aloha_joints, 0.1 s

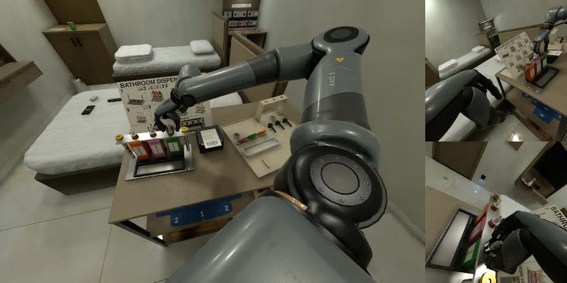R joints 95 86 -99 123 93 -36 11, 558 -175 171, -1 0 -100, 71 70 -1, 40, tips 17 18 123, 26 74 124, 6 75 124, -13 40 66. L joints 62 74 -34 69 121 -86 -28, 617 356 304, -16 -30 -94, -68 72 -12, 12, tips 17 -26 124, 25 -67 125, 6 -44 75, -13 -40 66. Torso joints 611. Base. Head -38 48. Camera 112 -48 565, 53 -41 -74, -62 -79 0
[1.083, 1.298, -0.585, 1.210, 2.119, -1.504, -0.489, 0.13, 0.017, -0.026, 0.124, 0.025, -0.067, 0.125, 0.006, -0.044, 0.075, -0.013, -0.040, 0.066, 1.656, 1.501, -1.719, 2.141, 1.626, -0.623, 0.196, 0.42, 0.017, 0.018, 0.123, 0.026, 0.074, 0.124, 0.006, 0.075, 0.124, -0.013, 0.040, 0.066, 0.611, 0.000, 0.000, 0.000, -0.662, 0.837]

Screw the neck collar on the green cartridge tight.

[1.084, 1.296, -0.585, 1.208, 2.118, -1.505, -0.489, 0.13, 0.017, -0.026, 0.124, 0.026, -0.066, 0.125, 0.006, -0.043, 0.075, -0.013, -0.040, 0.066, 1.545, 1.454, -1.542, 2.000, 1.993, -0.741, -0.370, 0.41, 0.017, 0.018, 0.124, 0.026, 0.074, 0.124, 0.006, 0.075, 0.124, -0.013, 0.041, 0.066, 0.611, 0.000, 0.000, 0.000, -0.662, 0.837]
